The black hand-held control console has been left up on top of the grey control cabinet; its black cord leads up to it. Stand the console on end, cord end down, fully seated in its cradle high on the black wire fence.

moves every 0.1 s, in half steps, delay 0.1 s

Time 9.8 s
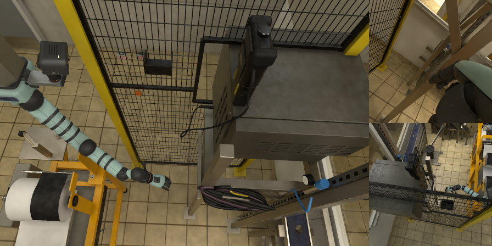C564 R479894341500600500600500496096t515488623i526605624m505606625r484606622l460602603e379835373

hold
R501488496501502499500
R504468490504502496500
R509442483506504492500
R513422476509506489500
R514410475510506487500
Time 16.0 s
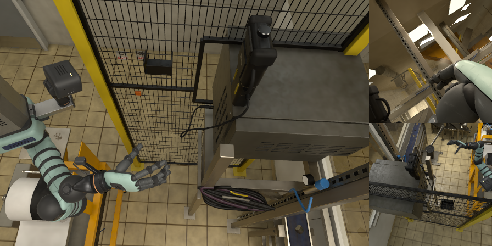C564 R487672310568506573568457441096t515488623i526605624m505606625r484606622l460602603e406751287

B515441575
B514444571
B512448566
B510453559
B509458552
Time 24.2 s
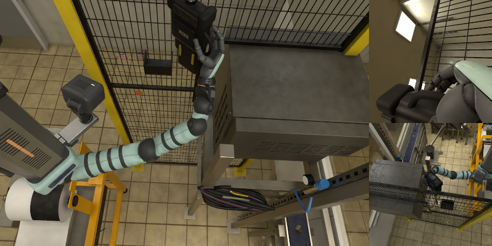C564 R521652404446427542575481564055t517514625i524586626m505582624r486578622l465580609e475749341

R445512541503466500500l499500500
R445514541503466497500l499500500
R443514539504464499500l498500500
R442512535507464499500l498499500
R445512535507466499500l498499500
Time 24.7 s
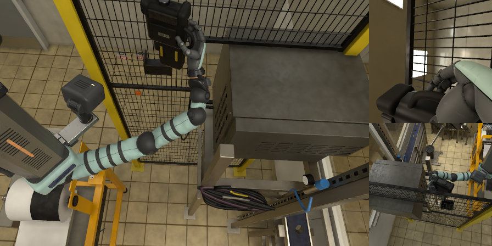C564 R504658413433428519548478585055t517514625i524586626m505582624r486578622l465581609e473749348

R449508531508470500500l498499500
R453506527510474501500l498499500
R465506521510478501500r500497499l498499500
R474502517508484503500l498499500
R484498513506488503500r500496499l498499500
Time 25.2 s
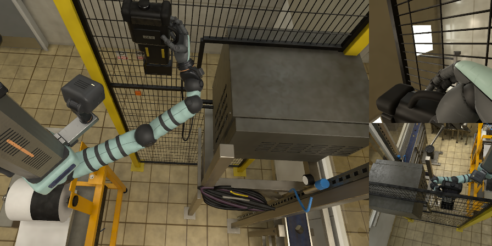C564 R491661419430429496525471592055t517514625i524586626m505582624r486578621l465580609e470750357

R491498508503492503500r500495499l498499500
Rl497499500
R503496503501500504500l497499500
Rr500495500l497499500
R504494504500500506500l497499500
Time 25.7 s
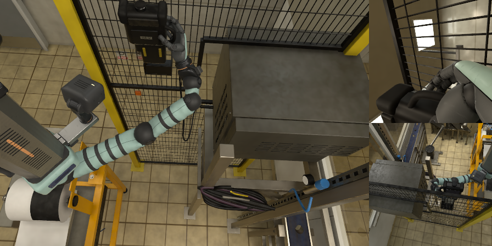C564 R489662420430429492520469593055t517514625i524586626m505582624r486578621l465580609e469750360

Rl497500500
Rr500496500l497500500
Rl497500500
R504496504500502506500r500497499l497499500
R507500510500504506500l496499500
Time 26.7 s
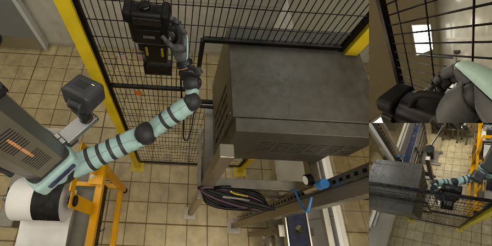C564 R491667424431428496525471592055t517514625i524586626m505582624r486578621l465581609e469753361

R500532508499496504500l496499500
R500530506500496503500l496500500
R500526506r500496500l495499500
R501524504l495499500
R501518504l495499500
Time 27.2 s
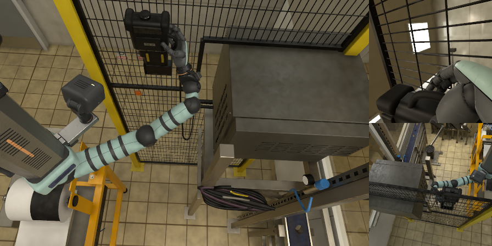C564 R490677425431428495523471593055t517514625i524586626m505582624r486578622l465581609e469762362

R501512504l495499500
R503506503l495499500
R503502503l495499500
Rl495499500
Rt507547482l495499500
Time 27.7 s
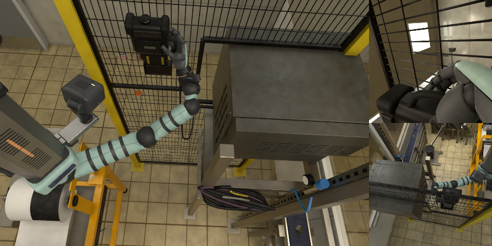C564 R490680425431428494523471593055t517515625i524586626m505582624r486579622l465581609e469766362

R503496503l495499500
Rr500496499l495499500
R506500503497498500500t504526495i499486500m500493500r500498500l497500500
Rt499500500i500499500m500499500r500500501
R507500501t500499500i500501500m500500499r500501500
R507500501500502503500t500499500m500501500l500501500
R508500500r500501500l500502500
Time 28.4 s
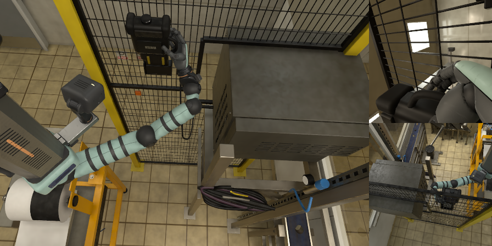C564 R491680426431428494522471593059t517512625i524588626m505584624r486580622l465582608e469763362

R510502499499502501500t501500500i500501500m500501500r500502500
R514502497500504500500t499496499i501506500m500505500r500505500l499504500
R518500499500508500500t498494500i500504500m500506501l499503501
R521498499500510500500i500504500m500506501r500505500
R524500496500512500500i500501500m500502500l500501501
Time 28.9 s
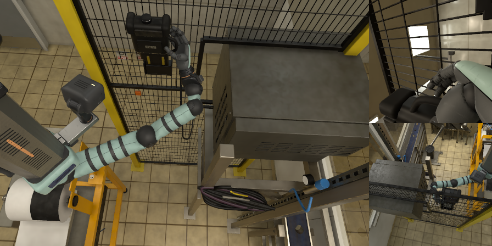C564 R494680425431428497526472592067t517509624i525593626m505589625r486584622l464586609e470761361

R525500495500514500500t499497500i500503500m500503500r500504500l500502500
R528502495500514500500i500501500m500501500r500504500l499503499
R525500495500516500500t500496500i500503500m500503500r500505500l499504499
R523498492499520499500t500497500i500501500m500501500
R524502487500522500500t500495500i500503500m500503500r500504500l499505498
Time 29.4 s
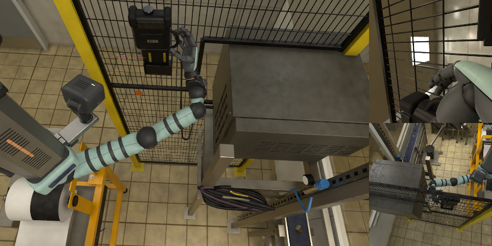C564 R501680425431428506538472588076t515503624i525595626m505593625r485591622l463589609e471759358

R524498482500524500500i500501500m500501500
R524500473500526500500t500495500i500503500m500503500r500504500l499504498
R523498463500528500500m500503500r500503500
R520500452499526501500t500496500i500503500m500504500r500504500l499503499
R516500442501524501500t500497500m500503500r500504500l500501500
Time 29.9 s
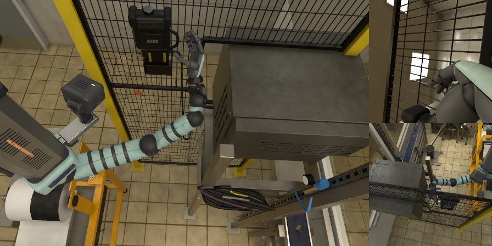C564 R508680419434428523558472576087t515497624i525600626m505597625r485596622l462595606e472772353

R510500439501520501500t500496500i500502500m500504500r500504500l499502499
R506500443500512500500
R503500449500506500500t500497500i500501500m500504500r500503500l499503498
R502500456500504500500
R502500462500504500500t500498500i500501500m500503500r500503500l499505498
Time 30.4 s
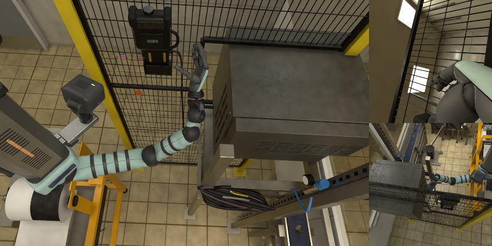C564 R511680404439428533569472566096t515491624i526603625m505602626r484602622l462596606e474782344

R500498466501504499500
R500500475m500501500
hold
hold
hold
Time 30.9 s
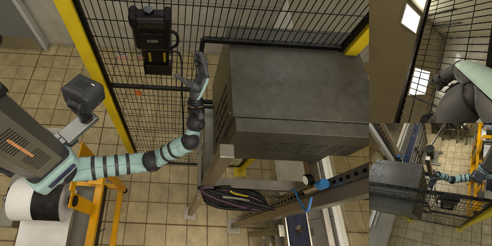C564 R511680396440428535571471564096t515490624i526603625m505605626r484604622l461601604e474785340

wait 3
R501500501
hold
R499500501
hold
R500500500
hold
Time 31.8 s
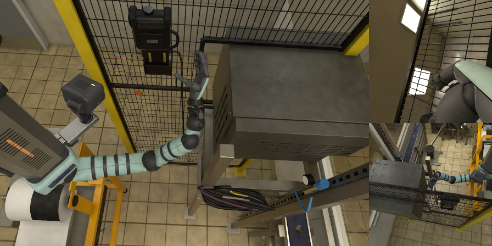C564 R511680397440428534571471564096t515490624i526603625m505605626r484605622l461601604e474785340

hold
hold
hold
hold
hold
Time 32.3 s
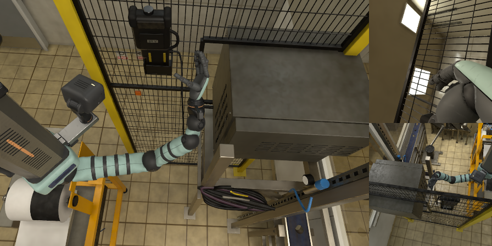C564 R511680396440428535571471564096t515490624i526603625m505605626r484605622l461601604e474785340

hold
hold
hold
hold
hold
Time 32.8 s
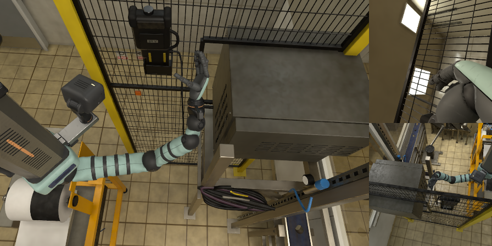C564 R511680396440428535571471564096t515490624i526603625m505605626r484605622l461601604e474785340

done
